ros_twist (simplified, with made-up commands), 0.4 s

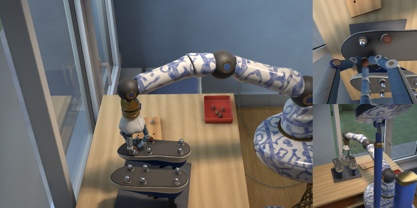R 671 152 177, 0 0 -100, -78 63 0, 21, tips 0 -18 145, 16 9 146, -16 11 146. Base. Camera 472 1354 1278, 7 -80 -60, -100 -5 -6

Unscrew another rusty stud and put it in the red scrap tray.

twist: {linear: {x: 0.002, y: 0.001, z: 0.005}, angular: {x: 0.01, y: 0.00, z: -2.23}}
gripper: {position: 0.029}
thumb: {thumb_x: 0.000, thumb_y: -0.002, thumb_z: 0.001}
index: {index_x: 0.003, index_y: 0.001, index_z: 0.001}
middle: {middle_x: -0.003, middle_y: 0.002, middle_z: 0.001}
cmd_vel: {linear: {x: 0.000, y: 0.000}, angular: {z: 0.000}}
